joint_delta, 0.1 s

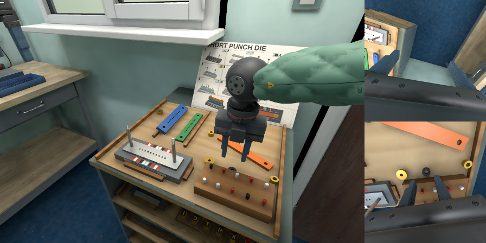R joints 125 41 -123 115 -70 72 62, 687 -158 79, 0 0 -100, 2 -100 0, 40. L joints -8 128 26 114 130 -87 34, 589 404 324, 0 0 -100, 0 100 0, 110. Torso joints 473. Base. Camera 309 -171 431, 76 32 -56, 37 -93 -3

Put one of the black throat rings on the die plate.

R490498485503485482554500 L500500500500500500500500 B500500500
